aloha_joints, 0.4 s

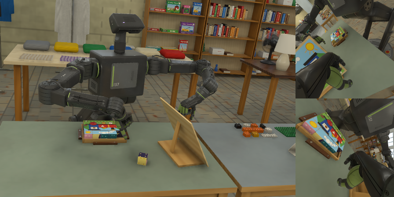R joints 79 51 -85 101 129 -80 -114, 380 -131 91, 11 37 -92, -88 46 8, 34, tips 15 13 124, 15 80 126, 6 43 74, -10 40 66, -21 39 59. L joints 95 73 -99 110 126 -76 -78, 349 262 105, -1 0 -100, 33 94 0, 34, tips 15 -13 125, 15 -80 125, 6 -43 74, -9 -41 65, -22 -39 60. Torso joints 321. Base. Camera 1542 -832 742, -78 54 -33, 54 84 11
[1.661, 1.268, -1.736, 1.921, 2.204, -1.318, -1.364, 0.35, 0.015, -0.013, 0.125, 0.015, -0.080, 0.125, 0.006, -0.043, 0.074, -0.009, -0.041, 0.065, -0.022, -0.039, 0.060, 1.383, 0.883, -1.477, 1.760, 2.248, -1.394, -1.987, 0.35, 0.015, 0.013, 0.124, 0.015, 0.080, 0.126, 0.006, 0.043, 0.074, -0.010, 0.040, 0.066, -0.021, 0.039, 0.059, 0.321, 0.000, 0.000, 0.000]

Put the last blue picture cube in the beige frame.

[1.661, 1.269, -1.736, 1.922, 2.204, -1.318, -1.364, 0.35, 0.015, -0.013, 0.125, 0.015, -0.081, 0.125, 0.006, -0.043, 0.074, -0.009, -0.041, 0.065, -0.021, -0.039, 0.060, 1.262, 0.894, -1.383, 1.610, 2.259, -1.150, -2.262, 0.35, 0.015, 0.013, 0.124, 0.015, 0.080, 0.126, 0.006, 0.043, 0.074, -0.010, 0.040, 0.066, -0.021, 0.039, 0.059, 0.320, 0.000, 0.000, 0.000]
